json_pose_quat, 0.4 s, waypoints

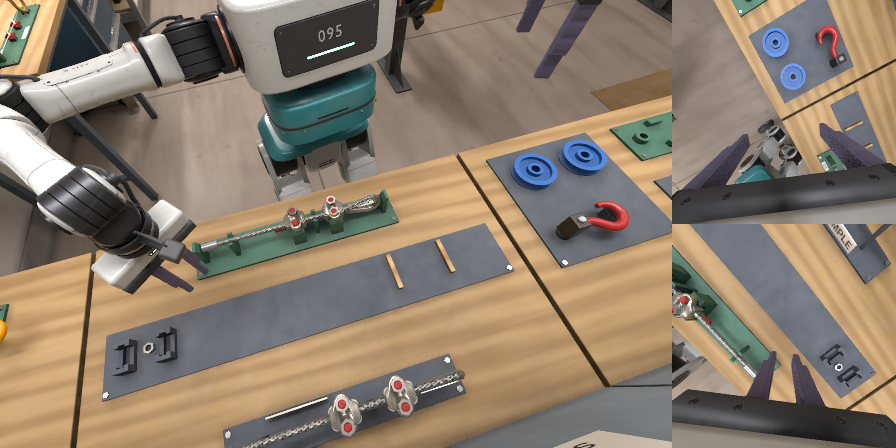R 390 -404 115, 0 1 -100, 54 -84 -1, 28. L 326 327 300, 0 0 -100, 88 -47 0, 128. Base. Camera 683 -216 646, -46 16 -87, 42 91 -5
{"right": {"position": [0.390, -0.404, 0.115], "rotation": [0.006, -0.959, -0.283, 0.001], "gripper": 0.028}, "left": {"position": [0.326, 0.327, 0.300], "rotation": [0.002, 0.858, 0.514, -0.002], "gripper": 0.128}, "base": [0.000, 0.000, 0.000]}

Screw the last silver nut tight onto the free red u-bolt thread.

{"right": {"position": [0.431, -0.516, 0.113], "rotation": [0.003, -0.823, -0.569, 0.002]}, "left": {"position": [0.327, 0.327, 0.300]}}
